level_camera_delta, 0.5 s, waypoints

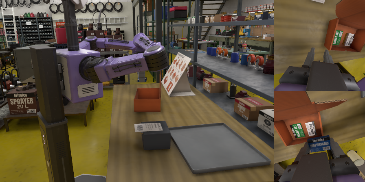R 22 287 1230, 0 100 -1, -8 -1 -100, 69. L 11 334 1532, 12 96 -27, -8 -26 -96, 33. Base. Camera 486, -1 28 96, 100 3 0

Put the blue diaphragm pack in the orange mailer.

R520587646502500500498 B500500500
